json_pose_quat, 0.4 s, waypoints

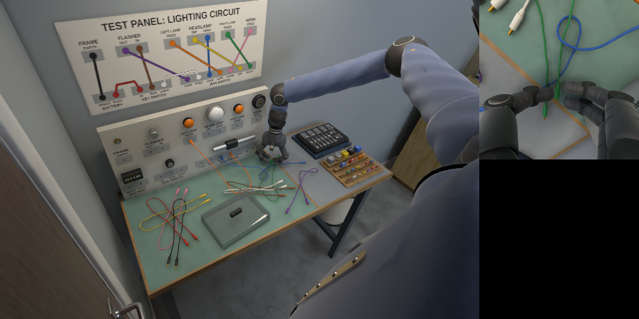R 761 -487 23, 1 0 -100, 83 56 1, 15, tips 0 -19 159, 15 18 160, -15 18 160. Base. Camera 110 247 912, 57 -47 -68, -62 -79 3
{"arm": {"position": [0.761, -0.487, 0.023], "rotation": [0.007, 0.467, 0.884, 0.002], "gripper": 0.015, "thumb": [0.000, -0.019, 0.159], "index": [0.015, 0.018, 0.160], "middle": [-0.015, 0.018, 0.160]}, "base": [0.000, 0.000, 0.000]}

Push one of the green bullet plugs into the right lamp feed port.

{"arm": {"position": [0.768, -0.497, 0.011], "rotation": [0.023, 0.467, 0.884, -0.009], "thumb": [0.000, -0.020, 0.158], "index": [0.015, 0.017, 0.160], "middle": [-0.015, 0.019, 0.159]}, "base": [0.000, 0.000, -0.001]}
